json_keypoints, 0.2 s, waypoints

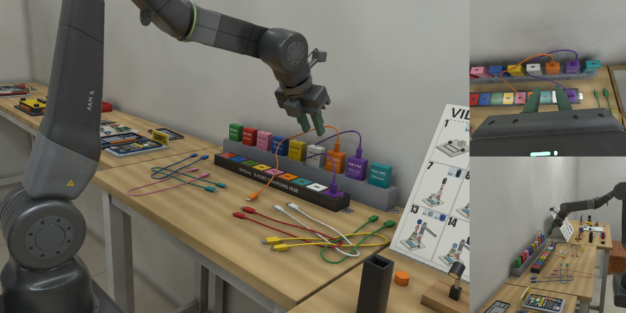R 647 -108 172, 59 3 -81, 5 -100 -1, 30. Base. Camera -130 -672 385, 65 70 -29, 74 -67 4
{"arm": {"points": [575.9, -111.6, 268.4, 645.7, -82.5, 172.0, 648.0, -132.6, 171.5]}, "base": [0.0, 0.0, 0.000]}

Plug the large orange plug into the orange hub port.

{"arm": {"points": [581.5, -95.5, 267.6, 622.8, -65.0, 156.3, 627.5, -114.9, 155.6]}, "base": [-0.2, 0.0, 0.000]}
